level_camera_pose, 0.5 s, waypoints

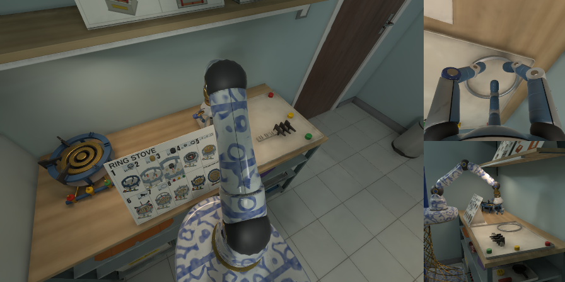R -17 677 652, -9 99 12, -22 -13 97, 37, tips 0 -26 146, 23 13 146, -23 13 146. Base. Camera 1600, 0 79 61, 100 0 0
R496669413491599512478487597037t500500500i500500500m500500500 B500500500

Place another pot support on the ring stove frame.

R496669413491599511478487597037 B499480500
